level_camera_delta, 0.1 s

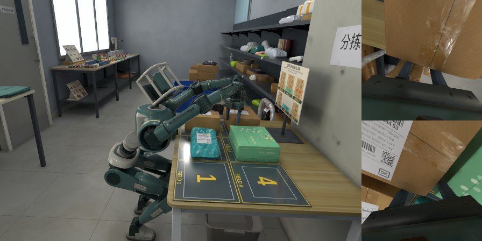R 334 482 1383, -4 100 -3, 66 0 -75, 70. L 435 483 1649, 17 98 4, -99 17 3, 44. Base. Camera 1307, 1 34 94, 100 -3 0

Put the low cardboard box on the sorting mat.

R499515507501498499495 L497513489499502500501 B500500500
